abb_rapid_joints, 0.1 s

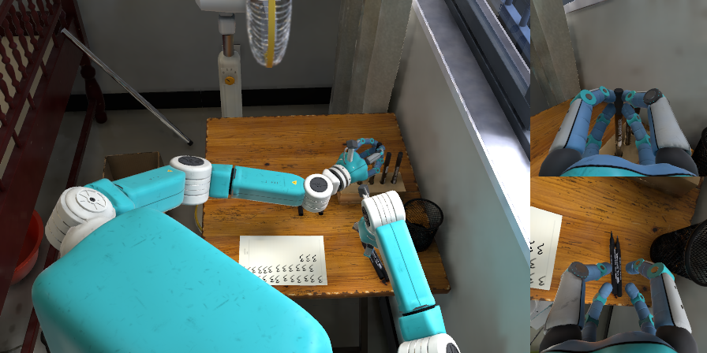R joints 55 17 -34 94 34 -99 133, 547 -70 752, 36 14 -92, 19 -98 -8, 30, tips 0 -21 123, 22 0 123, 0 22 123, -22 0 123. L joints 66 20 -64 67 -35 -47 -126, 729 46 833, 99 -17 1, -13 -70 70, 13, tips 0 13 121, 13 0 121, 0 -13 121, -13 0 121. Torso joints 296. Base. Camera -204 -346 1773, 53 43 -73, 62 -78 0
T_ROB_R: MoveAbsJ [54.8,17.3,-34.3,93.6,33.9,-98.7,133.4], vmax, fine, tool0;
T_ROB_R: g_MoveTo 29.7;
T_ROB_R: Set_thumb [0.0,-21.3,122.7];
T_ROB_R: Set_index [21.6,0.0,123.0];
T_ROB_R: Set_middle [0.0,21.8,122.6];
T_ROB_R: Set_ring [-21.8,0.0,123.0];
T_ROB_L: MoveAbsJ [65.7,20.2,-63.9,67.2,-34.6,-47.0,-125.9], vmax, fine, tool0;
T_ROB_L: g_MoveTo 12.7;
T_ROB_L: Set_thumb [0.0,13.1,121.4];
T_ROB_L: Set_index [12.7,0.0,121.5];
T_ROB_L: Set_middle [0.0,-13.0,121.0];
T_ROB_L: Set_ring [-13.1,0.0,121.2];
Set_torso [295.8];
Set_base [0.0,0.0,0.0];

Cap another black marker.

T_ROB_R: MoveAbsJ [59.4,14.7,-33.6,84.8,37.7,-102.7,131.5], vmax, fine, tool0;
T_ROB_R: Set_middle [0.0,21.7,122.7];
T_ROB_R: Set_ring [-22.5,0.0,122.7];
T_ROB_L: MoveAbsJ [65.0,19.0,-64.2,65.3,-36.5,-46.9,-124.3], vmax, fine, tool0;
T_ROB_L: g_MoveTo 0.5;
T_ROB_L: Set_thumb [0.0,-8.3,106.9];
T_ROB_L: Set_index [-18.0,1.0,97.5];
T_ROB_L: Set_middle [0.0,15.4,100.5];
T_ROB_L: Set_ring [16.1,1.0,100.0];
